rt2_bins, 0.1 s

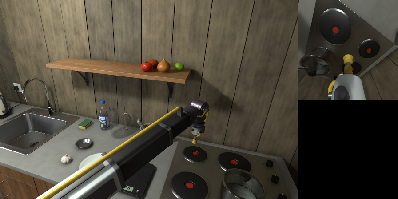R 800 197 211, 0 0 -100, 0 100 0, 40. Camera 265 -372 761, 41 82 -40, 90 -44 2

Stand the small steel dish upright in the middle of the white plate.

0 114 142 126 128 128 123 0
